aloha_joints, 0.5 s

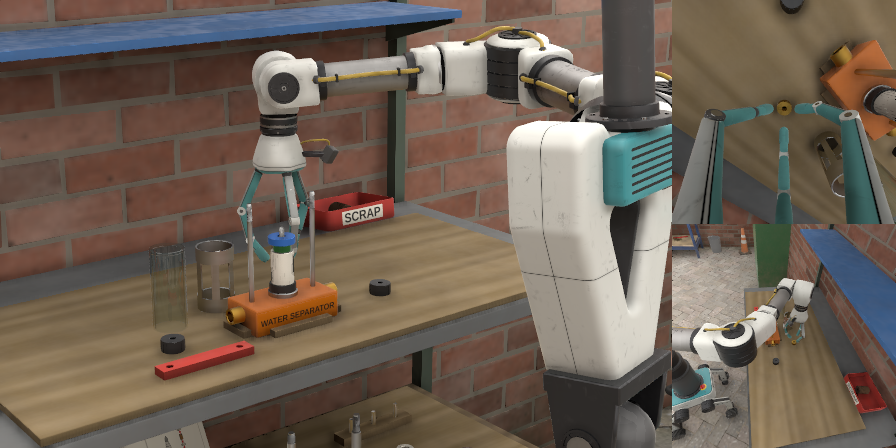R joints 101 36 -98 84 95 -86 -46, 690 -210 68, 0 1 -100, -6 100 1, 38, tips 0 -26 200, 22 13 200, -22 12 200. Torso joints 287. Base. Camera -491 1066 637, 61 -74 -29, -77 -64 -1
[1.762, 0.631, -1.712, 1.473, 1.661, -1.497, -0.795, 0.22, 0.000, -0.026, 0.200, 0.022, 0.013, 0.200, -0.022, 0.012, 0.200, 0.287, 0.000, 0.000, 0.000]

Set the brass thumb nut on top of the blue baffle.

[1.718, 0.634, -1.724, 1.484, 1.622, -1.453, -0.783, 0.22, 0.000, -0.026, 0.200, 0.023, 0.012, 0.200, -0.022, 0.012, 0.200, 0.287, 0.000, 0.000, 0.000]
